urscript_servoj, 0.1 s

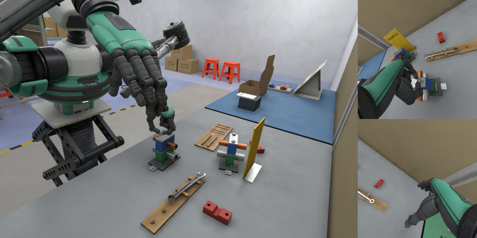R joints 114 43 -66 81 -109 92 -147, 631 -228 360, 0 0 -100, 100 0 0, 96, tips 15 -12 123, 21 106 124, 4 106 125, -13 107 122, -28 104 102. L joints 129 22 -114 116 72 -83 118, 484 30 124, 0 0 -100, -92 -39 0, 2, tips 18 -34 107, 19 -57 108, 6 -44 63, -10 -41 57, -22 -42 52. Torso joints 172. Base. Camera 889 -473 483, -51 76 -42, 81 58 6
servoj([1.9849, 0.7508, -1.1565, 1.4131, -1.9096, 1.6099, -2.5569]) # right
rq_move(0) # right
set_thumb([0.015, -0.012, 0.123]) # right
set_index([0.021, 0.106, 0.124]) # right
set_middle([0.004, 0.106, 0.125]) # right
set_ring([-0.013, 0.107, 0.122]) # right
set_little([-0.028, 0.104, 0.102]) # right
servoj([2.2448, 0.3853, -1.9960, 2.0259, 1.2532, -1.4500, 2.0564]) # left
rq_move(250) # left
set_thumb([0.018, -0.034, 0.107]) # left
set_index([0.019, -0.057, 0.108]) # left
set_middle([0.006, -0.044, 0.063]) # left
set_ring([-0.010, -0.041, 0.057]) # left
set_little([-0.022, -0.042, 0.052]) # left
set_torso([0.172])
set_base([0.000, 0.000, 0.0000])

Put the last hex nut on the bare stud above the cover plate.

servoj([1.9809, 0.7512, -1.1579, 1.4140, -1.9101, 1.6068, -2.5559]) # right
servoj([2.2306, 0.3716, -1.9891, 2.0107, 1.2556, -1.4644, 2.0717]) # left
rq_move(255) # left
set_thumb([0.018, -0.038, 0.105]) # left
set_index([0.020, -0.053, 0.106]) # left
set_ring([-0.010, -0.042, 0.056]) # left
set_little([-0.021, -0.041, 0.052]) # left
set_torso([0.174])
set_base([0.000, 0.000, 0.0003])
